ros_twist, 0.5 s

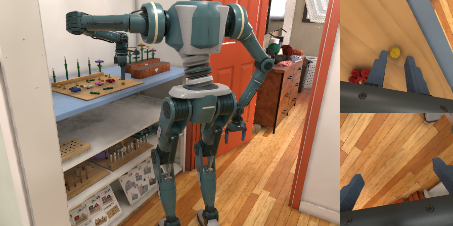R 106 -340 502, 0 0 -100, -1 100 0, 110. L 290 306 912, 0 -1 -100, -98 18 0, 28. Base. Camera -1232 600 1283, 87 -33 -36, -35 -94 1

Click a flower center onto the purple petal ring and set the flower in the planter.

right_twist: {linear: {x: 0.000, y: 0.000, z: 0.000}, angular: {x: 0.00, y: 0.00, z: 0.00}}
right_gripper: {position: 0.110}
left_twist: {linear: {x: 0.001, y: 0.003, z: -0.054}, angular: {x: 0.00, y: 0.00, z: 0.00}}
left_gripper: {position: 0.028}
cmd_vel: {linear: {x: 0.000, y: 0.000}, angular: {z: 0.000}}
